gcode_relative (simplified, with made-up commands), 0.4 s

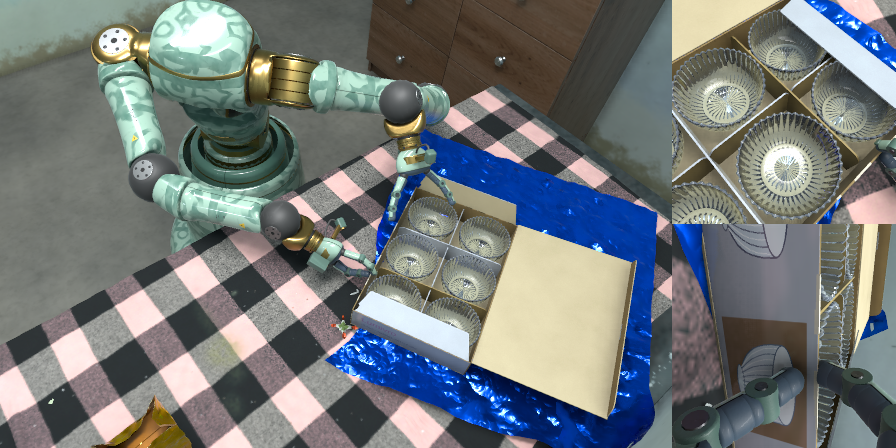R 427 365 38, 20 91 -37, 8 37 93, 3, tips 0 2 92, 0 17 97. L 353 435 144, 65 36 -67, 50 -87 1, 83, tips 0 54 94, 0 -53 95. Camera 906 357 796, -60 -6 -80, -17 98 5

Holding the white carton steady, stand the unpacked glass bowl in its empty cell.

T1 G91 G1 X0.0 Y0.0 Z0.0 A0.0 B0.0 C0.0 S0.0
T2 G91 G1 X-3.1 Y0.6 Z8.0
